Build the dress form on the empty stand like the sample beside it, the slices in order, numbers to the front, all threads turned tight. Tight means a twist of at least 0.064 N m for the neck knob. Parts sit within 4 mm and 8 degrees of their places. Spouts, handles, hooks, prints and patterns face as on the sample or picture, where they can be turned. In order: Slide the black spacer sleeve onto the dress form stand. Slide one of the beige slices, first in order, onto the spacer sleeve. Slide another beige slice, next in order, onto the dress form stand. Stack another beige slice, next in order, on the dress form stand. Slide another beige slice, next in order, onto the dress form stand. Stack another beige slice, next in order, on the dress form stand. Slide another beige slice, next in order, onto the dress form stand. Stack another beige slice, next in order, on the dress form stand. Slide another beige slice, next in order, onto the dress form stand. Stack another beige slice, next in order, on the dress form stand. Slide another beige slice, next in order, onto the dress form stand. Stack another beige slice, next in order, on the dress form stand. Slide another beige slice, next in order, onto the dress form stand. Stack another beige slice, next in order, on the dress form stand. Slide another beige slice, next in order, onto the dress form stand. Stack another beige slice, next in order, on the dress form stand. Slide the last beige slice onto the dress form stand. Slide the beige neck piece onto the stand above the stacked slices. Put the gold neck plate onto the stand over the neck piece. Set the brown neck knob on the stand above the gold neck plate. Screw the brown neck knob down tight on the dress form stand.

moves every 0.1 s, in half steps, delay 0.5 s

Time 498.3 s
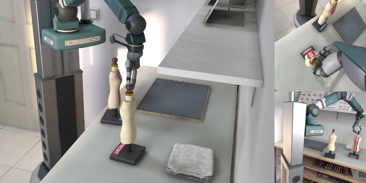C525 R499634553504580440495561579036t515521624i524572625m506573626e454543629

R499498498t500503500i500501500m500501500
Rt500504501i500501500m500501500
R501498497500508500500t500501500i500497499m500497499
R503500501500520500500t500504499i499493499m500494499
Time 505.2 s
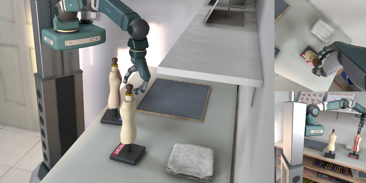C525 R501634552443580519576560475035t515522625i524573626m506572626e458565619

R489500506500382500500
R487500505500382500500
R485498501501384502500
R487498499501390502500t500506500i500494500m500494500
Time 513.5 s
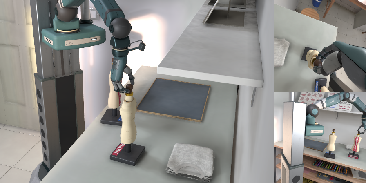C525 R499635551547580538438560450023t514528624i523566625m507566626e449547622

R502500506500538500500
R503500501503518501500
hold
hold
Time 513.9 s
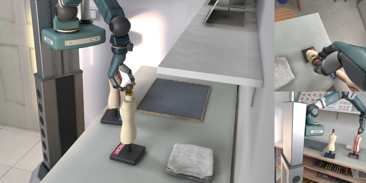C525 R499635551560580498420560502022t513528624i524565625m506566626e449541627

hold
Rt505509498i499495499m500492497
R500500500500502500500t506512497i499494499m500491497
R500500500500510500500
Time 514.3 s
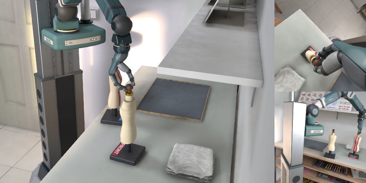C525 R499634552558580483423560522022t513528624i524565625m506566626e449540628

R501500502500524500500
R504500505500548500500m499491496
R505500507500568500500
R505500507500558500500
R504500505500536500500
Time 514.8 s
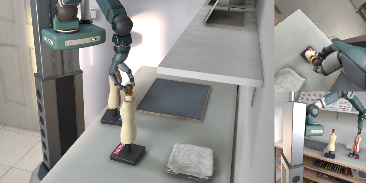C525 R499634552557580482424560524022t514529624i524565625m507566626e449540628

R503500501500518500500
Rt507511497i498495498
hold
hold
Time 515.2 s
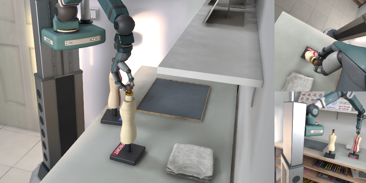C525 R499634552547580463437560549021t513529624i524564625m507566626e450540629

R500500500501486502500t504506499i500497499m500495498
R499500498501468502500t500500501i501500500m500500501
R497500493500436500500t500498500i500502500m500502500
R497500491500412500500t501502500i499499500m500498499
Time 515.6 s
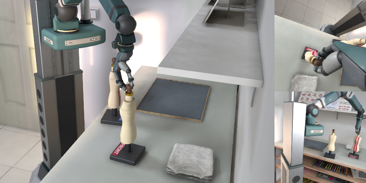C525 R499634552543579457443561556021t513529624i524564625m507566625e451540629

R498500490500424500500t501509498i499495499m500494498
R500500494500454500500t502515496i499492498m499492497
R499500498500478500500t501516495i499492498m499492497
hold
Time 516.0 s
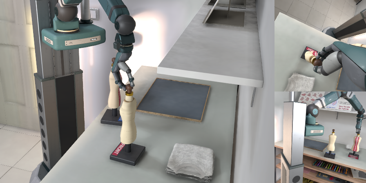C525 R499634552549580465435560546023t514528624i525566625m507567626e450540629

Rt499515496m500492497
hold
R500500500500502500500
R501500502500514500500
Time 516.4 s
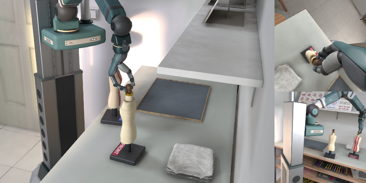C525 R499634552560580492421560510021t516530624i524565625m506566625e449541627

R501500504500530500500
R502500506500564500500t498515495
R503500509500588500500
R503500509500576500500
R505500507500548500500t505514496
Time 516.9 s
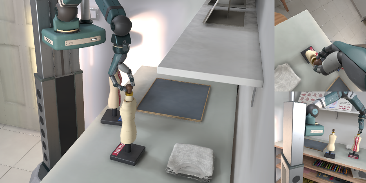C525 R499634552560580492421560510021t516529624i524565625m506566625e449541627

R504500505501522502500t508514496
R501500504501508502500
R501500504
R501500504500500500500t510514497m500490497
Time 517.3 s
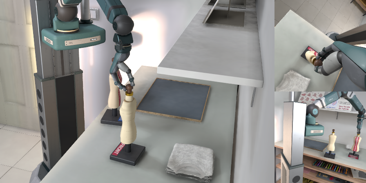C525 R499634552551580468432561542021t510530624i524564625m506567625e450540628

hold
Rt507511498i499495499m499493498
Rt502504499i500498499m499498499
Rt499499500i500501500m499501500
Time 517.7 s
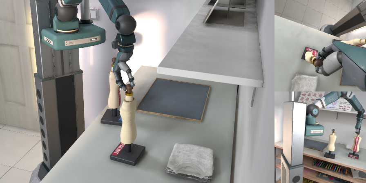C525 R498634552543580457443560556020t508530623i524564625m506567625e451540629

Rt499497500i500503500m500504500
Rt499495500i499505500m500505500
Rt503487500i500512500m500510500
Rt505489501i499510500m500506500
Rt505493501
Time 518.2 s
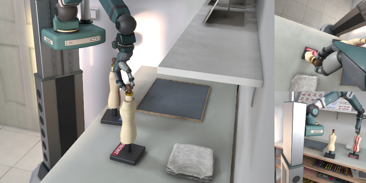C525 R499634552543580457444561556022t509529624i525565625m506567626e451540629

R499500498i499501500
Rt502500500
R497498499
R498486501
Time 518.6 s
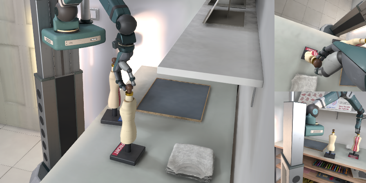C525 R499635552543580457443560556039t510521624i525574625m506575626e451540629

R500470504
R499460509
R496456512500498500500
R492466514497488497500
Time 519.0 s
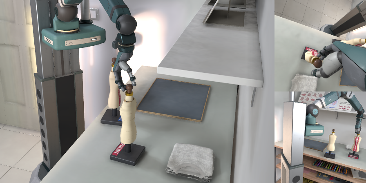C525 R499635552543580457443560556045t514516625i524577625m506577626e451540629

R489478517492476495500
R484490525485460493500
R480496533478448491500
R478500538472434493500
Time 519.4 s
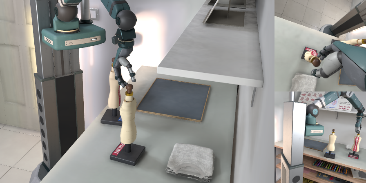C525 R499629553543580457443560556045t515517624i523577625m506577626e450537631

R476502539464426496500
R477502536460422500500
R481502535457422505500
R483502534454424509500
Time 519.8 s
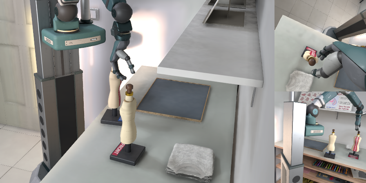C525 R496624558555574462436567537045t515517624i523577625m506577626e444526639

R485500533452426514500
R485498535449428519500
R486498537446432522500
R487498539447436524500
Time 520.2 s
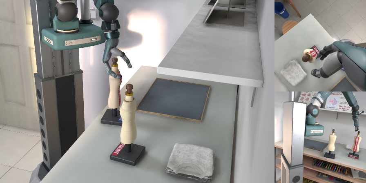C525 R492624567573565479432570480045t515517624i523577625m506577626e436517649

R487498541450442525500
R489500538457454522500
R492500535466466519500
R495500527477476513500
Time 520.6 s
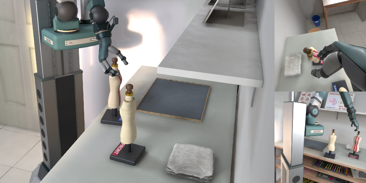C525 R489624574573568494448550431045t515517624i523577625m506577626e433514654

R496500518486486507500
R499500509493494505500
hold
R501500502500500500500
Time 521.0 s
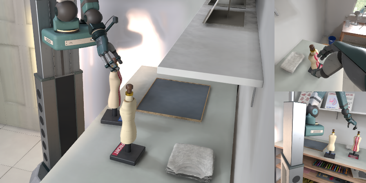C525 R486624583561579495481509402045t515517624i523577625m506577626e429511660

hold
R500500500
hold
hold
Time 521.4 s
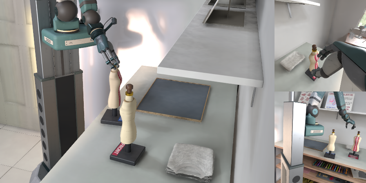C525 R485624586557582493490499400045t515517624i523577625m506577626e429510661

hold
hold
hold
hold
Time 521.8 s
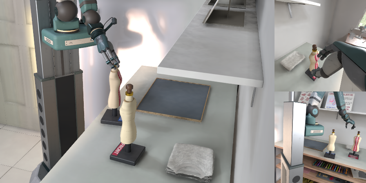C525 R485624587557582493490499400045t515517624i523577625m506577626e429510661

hold
hold
hold
hold
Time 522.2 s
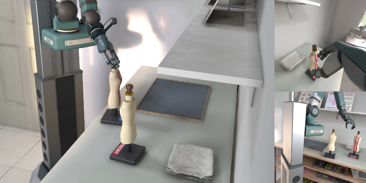C525 R485624587557582493490499400045t515517624i523577625m506577626e429510661

hold
hold
hold
hold
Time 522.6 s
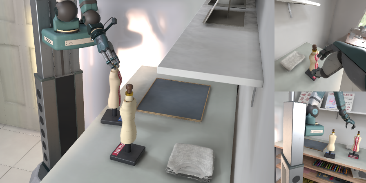C525 R485624587557582493490499400045t515517624i523577625m506577626e429510661

done
